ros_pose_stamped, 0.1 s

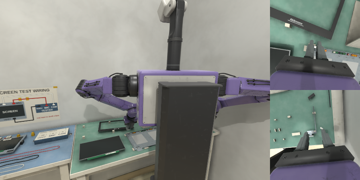R 362 -401 75, 40 16 -90, 37 -93 0, 44. L 354 212 50, 42 15 -89, 34 -94 0, 13. Base. Camera -531 214 538, 98 -6 -21, -6 -100 1
right_pose: {position: {x: 0.3622, y: -0.4010, z: 0.0753}, orientation: {x: -0.958, y: -0.182, z: -0.215, w: 0.042}}
right_gripper: {position: 0.0437}
left_pose: {position: {x: 0.3541, y: 0.2115, z: 0.0499}, orientation: {x: -0.959, y: -0.166, z: -0.227, w: 0.038}}
left_gripper: {position: 0.0132}
base: {forward: 0.0000, left: 0.0000, turn_left: 0.000}

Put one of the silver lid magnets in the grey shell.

right_pose: {position: {x: 0.3624, y: -0.4011, z: 0.0752}, orientation: {x: -0.958, y: -0.182, z: -0.215, w: 0.042}}
left_pose: {position: {x: 0.3435, y: 0.2087, z: 0.0374}, orientation: {x: -0.961, y: -0.158, z: -0.225, w: 0.036}}
left_gripper: {position: 0.0097}
